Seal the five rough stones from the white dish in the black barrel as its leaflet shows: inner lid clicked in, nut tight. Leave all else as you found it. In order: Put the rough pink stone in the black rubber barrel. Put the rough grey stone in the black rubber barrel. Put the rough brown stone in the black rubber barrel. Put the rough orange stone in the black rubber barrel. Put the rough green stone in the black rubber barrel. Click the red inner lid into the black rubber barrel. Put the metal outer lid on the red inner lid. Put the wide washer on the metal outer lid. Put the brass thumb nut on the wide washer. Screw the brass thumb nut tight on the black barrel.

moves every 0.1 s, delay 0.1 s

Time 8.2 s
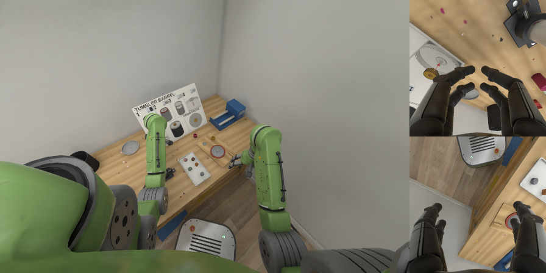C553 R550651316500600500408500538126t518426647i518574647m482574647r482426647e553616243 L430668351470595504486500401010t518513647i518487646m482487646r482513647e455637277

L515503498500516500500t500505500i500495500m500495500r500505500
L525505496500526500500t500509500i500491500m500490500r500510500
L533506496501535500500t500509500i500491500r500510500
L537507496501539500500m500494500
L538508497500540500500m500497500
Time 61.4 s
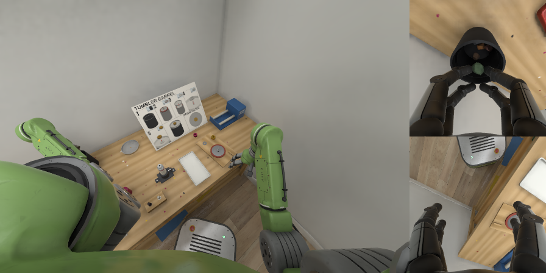C553 R551649316500600500408500538126t518426647i518574647m482574647r482426647e553614243 L326660335470595507476500403019t518518646i518483646m482489645r482511645e408614287

L501512499t500499500i500502500
L501506499t500501500i500499500m500499500r500501500
Lt500501500m500498500r500502500
Lt500502500i500498500m500497500r500503500
L501499498t500503500i500497500m500497500r500503500
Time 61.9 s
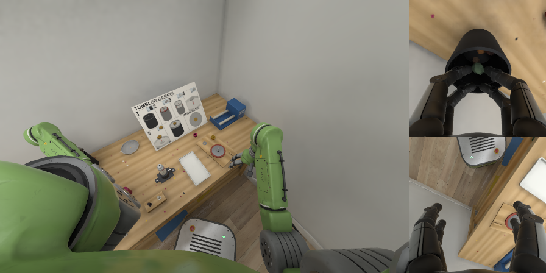C553 R551649316500600500408500538126t518426647i518574647m482574647r482426647e553614243 L326665335470595507476500403022t518519647i518481647m482488645r482512645e409615287

Lt500503500i500497500m500497500r500503500
Lt500501500m500493501r500506501
Lm500493502r500506502
Lr500506502
Lm500496501
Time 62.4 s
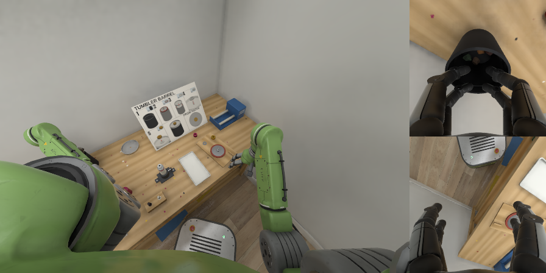C553 R551649316500600500408500538126t518426647i518574647m482574647r482426647e553614243 L326665335470595507476500403027t518522647i518478647m482481646r482519646e409615287

L501498499
hold
hold
hold
L501489499t500499500i500501500m500501500r500499500
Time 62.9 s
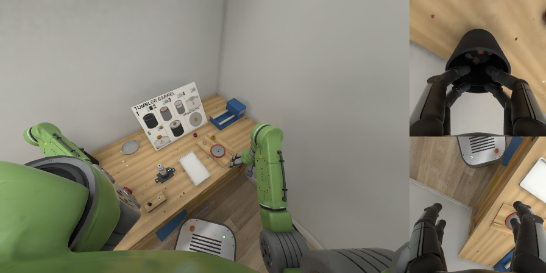C553 R551649316500600500408500538126t518426647i518574647m482574647r482426647e553614243 L326665335470595507476500403027t518521647i518478647m482478647r482521647e409615287

L504479499500501500500t500495498i500507498m500506498r500494498
L520477501500505499500t500498500i500503500m500502500r500498500
L539483504500509498500t500498499i500503499m500502499r500498499
L552490507499512498500t500497500i500504499m500504499r500496499
L559495509498513497500t500501500i500501500m500500501r500500501
